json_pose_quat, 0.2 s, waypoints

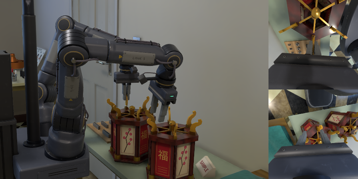R 321 -408 292, 0 29 -96, 1 96 29, 48. L 400 -13 254, 0 0 -100, -98 18 0, 5. Base. Camera -312 -1381 642, 47 85 -22, 88 -48 2
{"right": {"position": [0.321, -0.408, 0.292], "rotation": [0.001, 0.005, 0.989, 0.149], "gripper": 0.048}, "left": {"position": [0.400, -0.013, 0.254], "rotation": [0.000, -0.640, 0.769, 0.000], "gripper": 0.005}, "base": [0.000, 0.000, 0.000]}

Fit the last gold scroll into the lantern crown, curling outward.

{"right": {"position": [0.321, -0.408, 0.293]}, "left": {"position": [0.401, -0.012, 0.246], "rotation": [-0.002, -0.639, 0.769, 0.003], "gripper": 0.001}}
